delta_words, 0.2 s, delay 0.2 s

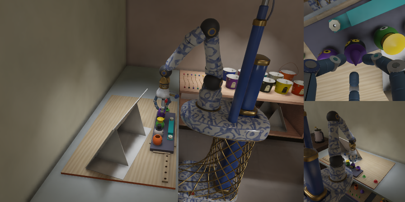R 99 664 1148, -1 100 0, -86 -1 -52, 32, tips 0 -24 146, 21 12 146, -21 12 146. Base. Camera 787, 3 47 88, 100 -6 0

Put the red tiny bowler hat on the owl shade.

R right 16 up 23 away 73 tipaway 0 open 5t500497500i503501500m498502500 B500500500
